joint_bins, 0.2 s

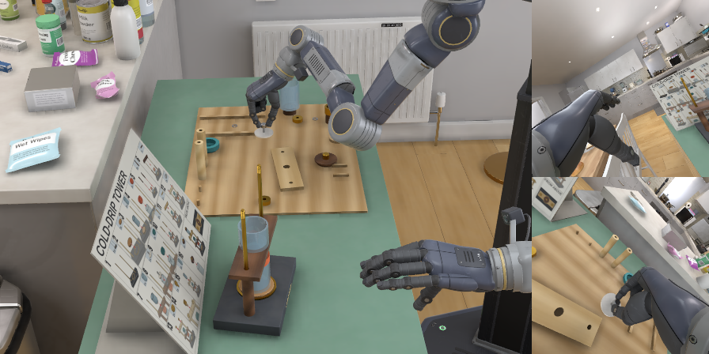R joints 60 41 64 87 -1 -93 -69, 87 -668 108, 0 -1 -100, 60 -80 1, 4, tips 15 33 124, 16 57 125, 7 45 63, -10 43 56, -22 41 51. L joints 4 63 -36 38 107 -47 -68, 712 -66 288, 26 -68 -69, -43 56 -71, 96, tips 15 12 123, 21 -106 124, 4 -106 125, -13 -107 122, -28 -104 102. Torso joints 622. Base. Camera 1501 203 1013, -72 -44 -54, -50 86 -3

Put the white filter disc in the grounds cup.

89 112 135 162 129 125 155 0 128 128 128 128 128 128 128 128 129 128 128 128 128 128 128 128 128 128 128 128 128 128 255 128 128 128 128 128 128 128 128 128 128 128 128 128 128 128 128 128 128 128
